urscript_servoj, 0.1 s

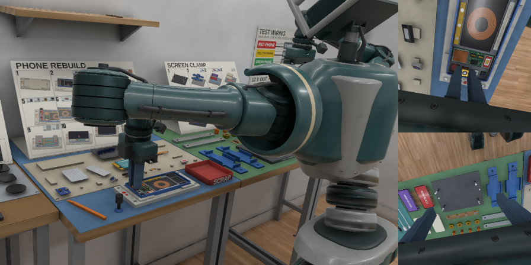R joints 126 68 -91 124 -60 108 -119, 312 -272 271, 0 0 -100, 0 100 0, 110. L joints 107 73 -121 124 -94 76 -40, 353 311 32, -1 0 -100, -100 1 1, 12. Torso joints 366. Base. Camera -346 793 460, 68 -67 -31, -67 -73 11
servoj([2.1925, 1.1908, -1.5915, 2.1659, -1.0496, 1.8889, -2.0832]) # right
rq_move(0) # right
servoj([1.8621, 1.2782, -2.1071, 2.1676, -1.6390, 1.3185, -0.7020]) # left
rq_move(228) # left
set_torso([0.366])
set_base([0.000, 0.000, 0.0000])

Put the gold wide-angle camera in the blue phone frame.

servoj([1.8569, 1.2764, -2.1087, 2.1658, -1.6431, 1.3138, -0.7004]) # left
rq_move(233) # left
